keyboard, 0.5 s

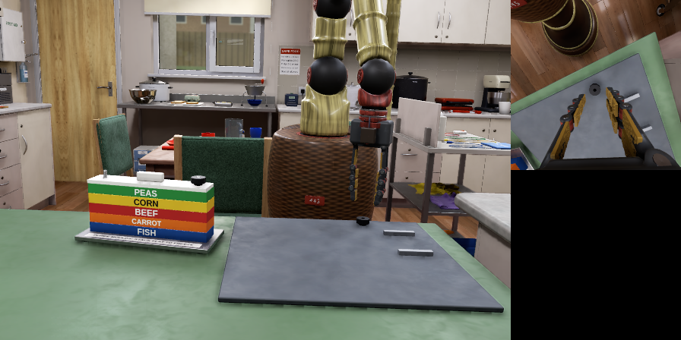R 276 272 1081, -1 100 0, 91 1 -42, 44. Base. Camera 363, 1 20 98, 100 -3 0

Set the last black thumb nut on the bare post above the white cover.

> f2 w1
